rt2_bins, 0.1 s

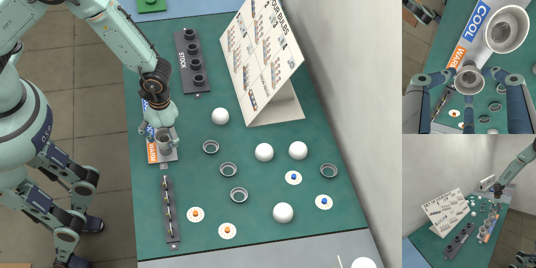R 439 -10 78, 0 0 -100, 95 30 0, 56, tips 0 -36 146, 31 18 146, -31 18 146. Base. Camera 710 -908 1265, -11 61 -78, 99 15 -2

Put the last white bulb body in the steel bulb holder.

0 128 128 128 128 128 128 144 128 127 128 128 128 128 128 128 128 128 128 128
